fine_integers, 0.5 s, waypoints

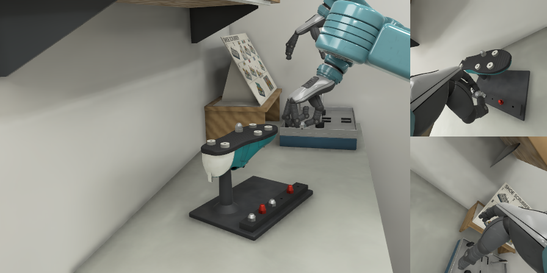R 532 -196 354, 0 0 -100, 100 0 0, 96, tips 15 -12 123, 21 106 124, 4 106 125. L 443 174 202, 0 0 -100, -75 -66 0, 5, tips 18 -32 106, 18 -61 108, 7 -44 64. Base. Camera 197 1125 470, 47 -84 -28, -88 -48 -5
53187,-19563,35353,22221,22207,3,9600,1503,-1201,12308,2122,10562,12426,404,10631,12533,44252,17397,20162,-28619,12892,-53,522,1780,-3215,10607,1809,-6077,10801,669,-4397,6449,0,0,0

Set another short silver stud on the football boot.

53237,-19558,35330,22227,22217,-2,9600,1500,-1198,12309,2123,10560,12426,403,10630,12534,54893,16314,22629,-30180,8835,-12,228,1780,-3362,10511,1909,-5725,10598,667,-4383,6422,-61,38,4
